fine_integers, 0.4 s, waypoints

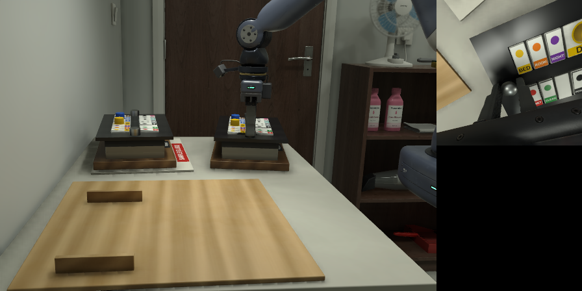R 470 -226 96, 0 1 -100, -22 -97 -1, 26. Base. Camera 664 823 308, -11 -97 -23, -99 10 2
47037,-22643,9579,-31159,3535,33,2607,0,0,0

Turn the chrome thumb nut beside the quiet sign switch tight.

47026,-22693,9530,-30943,5085,40,1384,-7,8,1
